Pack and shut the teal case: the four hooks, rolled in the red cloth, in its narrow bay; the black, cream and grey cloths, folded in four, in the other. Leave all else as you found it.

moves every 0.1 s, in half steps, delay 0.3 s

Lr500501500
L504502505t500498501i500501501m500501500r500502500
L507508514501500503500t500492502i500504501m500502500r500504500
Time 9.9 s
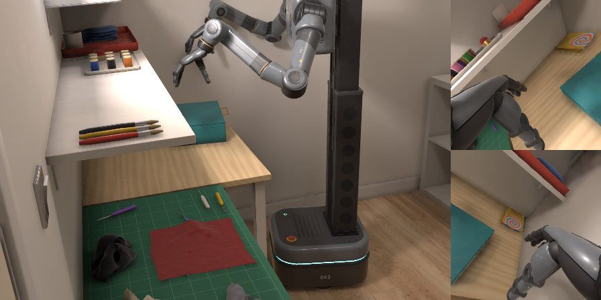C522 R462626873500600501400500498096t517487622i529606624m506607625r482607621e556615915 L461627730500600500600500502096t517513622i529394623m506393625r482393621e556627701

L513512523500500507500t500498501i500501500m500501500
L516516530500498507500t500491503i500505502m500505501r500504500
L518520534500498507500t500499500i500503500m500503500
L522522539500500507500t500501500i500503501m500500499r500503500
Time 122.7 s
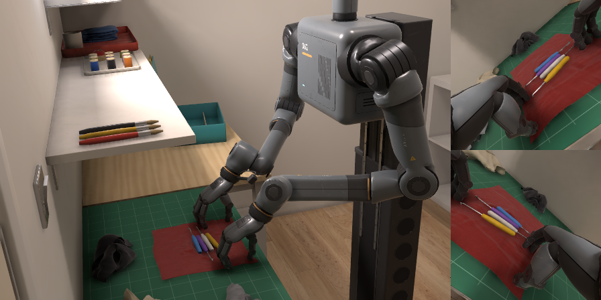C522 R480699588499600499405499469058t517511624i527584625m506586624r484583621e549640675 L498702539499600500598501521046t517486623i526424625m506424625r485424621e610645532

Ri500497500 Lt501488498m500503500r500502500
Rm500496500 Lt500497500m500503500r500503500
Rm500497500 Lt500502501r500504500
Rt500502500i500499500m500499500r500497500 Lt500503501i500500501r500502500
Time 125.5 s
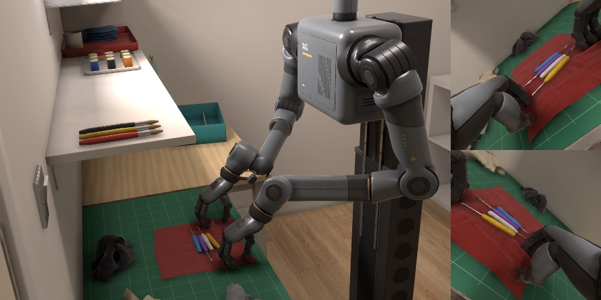C522 R480699588499600499405499469041t517520624i527580625m506575624r485574621e549640675 L498702539499600500598501521021t517470623i525434624m506432624r486437621e610645532

Lt499503501i500499500r500496500
Ri500495500 Lt499504501i500498500m500500501r499494500
Rt500502500m500497500r500498500 Lt500502500i500500501m500502500r500497500
Lt500498500i500501500m500501500r500503500
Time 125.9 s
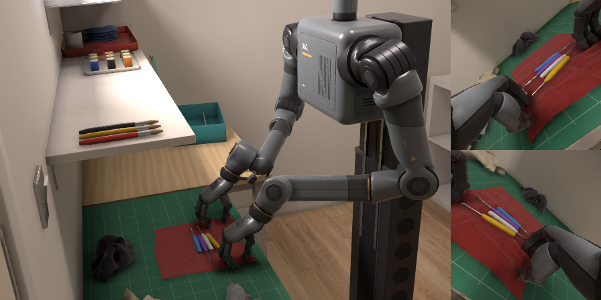C522 R480699588499600499405499469038t517521624i526579625m506573624r485572621e549640675 L498702539499600500598501521022t517471623i525434624m506432624r486438621e610645532

Rt500503500i500498500m500499500r500497500 Lt500494499i500504499m500502499
Rt501509498i499493499m500499499 Lt500492498i500505498
Rt500503500i500497500m500499500r500498500 Lt500495499i500503499r500502500
Rt501509498i499493499m500497499 Lt500498499
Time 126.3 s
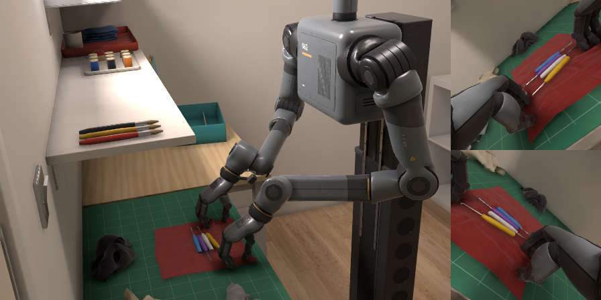C522 R480699588499600499405499469035t517523624i526578625m506570624r485571621e549640675 L497702539499600500598501521022t517471623i525433625m506432625r486435621e610645532

Rt500499501i500498500m500500501 Lt500501501i500499501
Rt500506499i500494499m500499500r500499500 Lt500502501
Rt500507498i499492499m500498500r500499500 Lt500501500
Rt500496501i500495500m500498500 Lt501495499i500503500m500503500r500501500
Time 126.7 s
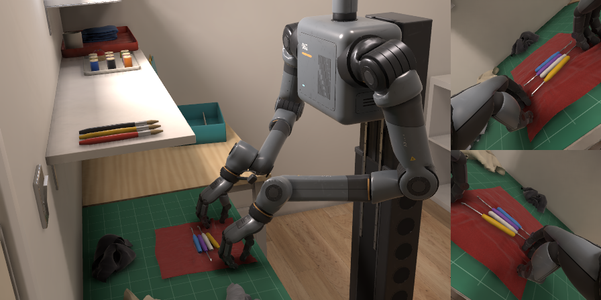C522 R480699588499600499405499469026t517530623i526577625m506569624r485569621e549640675 L498702539500600500598501521014t517465622i525437623m506433624r486438621e610645532

Ri500496500 Lt501494498i500504499
Rt500495501i500500501m500501500r500498500 Li500503499m500503500
Rt500505499i500497500m500499500 Lt500496499i500504499m500503500r500502500
Rt501513497i500493499m500497499r500498500 Lt500495499i500503499
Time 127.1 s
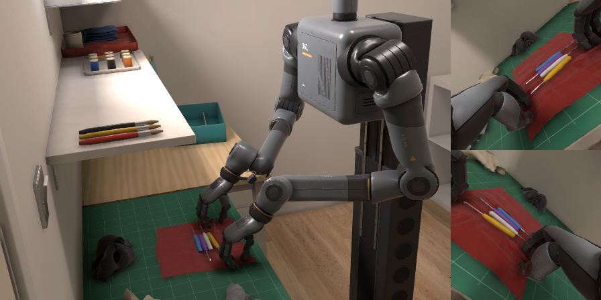C522 R480699588499600499405499469023t517531623i526574625m506567624r486568621e549640675 L498702539499600500598501521011t518464622i525437624m506435624r486439621e610645532

Rt501518495i499489498m500495499 Li500503499m500503499
Rt501515495i499489497m500495498r500499500 Li500502500r500501500
Rt499489503i500499500m500500501 Lt500501501i500500501m500502500r500501500
Rt499487504i500501501m500503501 Lt499503502i500499501
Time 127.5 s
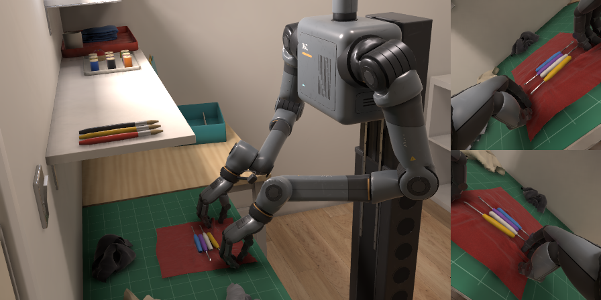C522 R480699588499600499405499469016t518536622i526572625m506566624r486566621e549640675 L498702539499600500598501521002t518457620i525442623m506437624r486441621e610645532

Rt499492503m500502501r500497500 Lt499505502i500498501r500502500
Rt499494501i500499501m500501501r500501500
Rt500498501i500500501m500498501r500498500 Lt500503501r500502500
Ri500499501m500500501 Lt500503501r500500499
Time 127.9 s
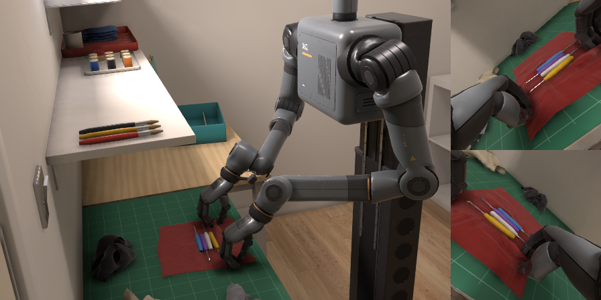C522 R481699588500600499405499469016t517533623i525566624m506565624r486565621e549640675 L498702539500600500598501521003t518459621i525442623m506438624r486442621e610645532

Rt501505499i500499499m500500499r500496500 Lt500505501i500498501m500501501r500497500
Rt501511498i500496499m500498499r500496500 Lt500506501r500496500
Rt500502500i500497500m500496500r500498500 Lt500503501i500500501r500498500
Lt500499500r500503500
Ri500496500 Lt500492498i500503499m500502499
